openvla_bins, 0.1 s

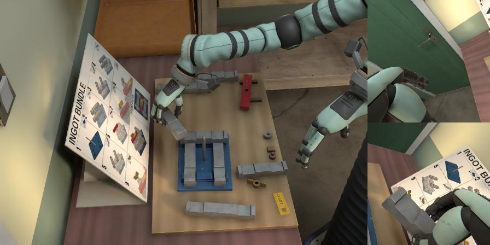R -39 -10 1099, 3 68 73, -87 38 -32, 25, tips 13 19 104, 18 57 105, 3 57 105. L 238 40 705, 6 67 74, 84 -43 33, 81, tips 13 10 103, 18 -89 104, 3 -90 105. Base. Camera 962, -5 -67 -74

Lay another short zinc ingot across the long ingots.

133 132 124 127 119 117 31 128 129 127 128 128 128 128 128 128 128 128 128 128 128 128 255 128 128 128 128 128 128 128 128 128 128 128 128
